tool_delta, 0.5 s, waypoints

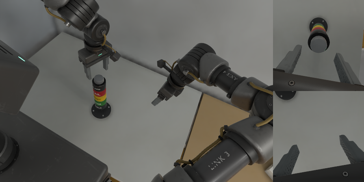R 174 642 441, -22 96 15, 55 0 83, 84. L -88 564 482, 0 100 0, -73 0 -69, 68. Base. Camera 863, 9 81 58, 99 -11 0

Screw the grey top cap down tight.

R500499500500500500500 L439521449500500473500 B500500500
